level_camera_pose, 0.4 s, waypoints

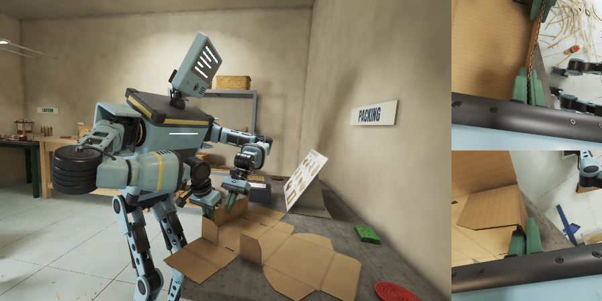R -38 339 730, 23 93 30, -80 0 60, 3. L 26 332 814, -30 87 -40, -80 0 60, 3. Base. Camera 391, 1 12 99, 100 -5 0
R491585432523593530420500560003 L506583454470587460420500560003 B500500500

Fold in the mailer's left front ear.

R491585432523593530420500560000 L507579454471587459419500559040
